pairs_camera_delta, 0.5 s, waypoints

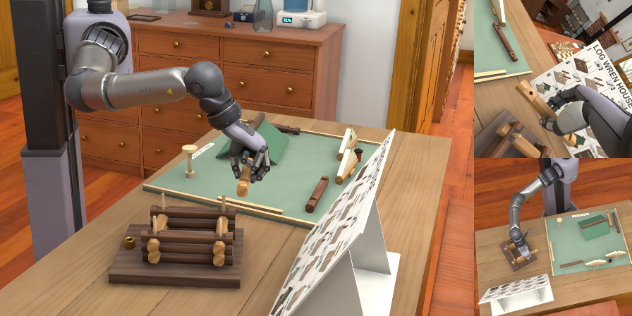R 17 32 1169, -12 91 39, 99 15 -4, 16, tips 13 25 104, 20 54 105, 6 53 105, -9 35 47. Base. Camera 643, 2 -92 -38

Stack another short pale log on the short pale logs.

position x=-44 y=+41 z=-28 rotation rx=-0.1 ry=-2.5 rz=-0.9 grip=-15 thumb thumb_x=+1 thumb_y=+12 thumb_z=-3 index index_x=-2 index_y=-6 index_z=-2 middle middle_x=+0 middle_y=-6 middle_z=-2 ring ring_x=+0 ring_y=+0 ring_z=+1 | base forward=+0 left=+0 turn_left=+0.0
